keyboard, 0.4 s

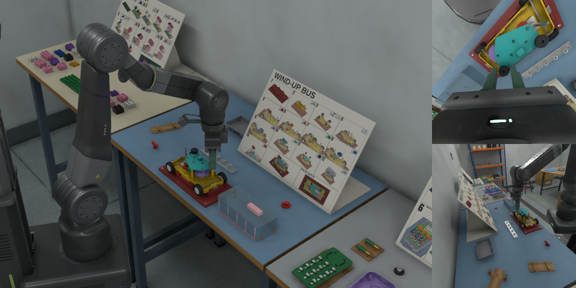R -7 1086 1482, 0 100 0, -3 0 100, 29. Base. Camera 1980, 0 57 82, 100 0 0

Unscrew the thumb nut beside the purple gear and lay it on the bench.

> s1 e47
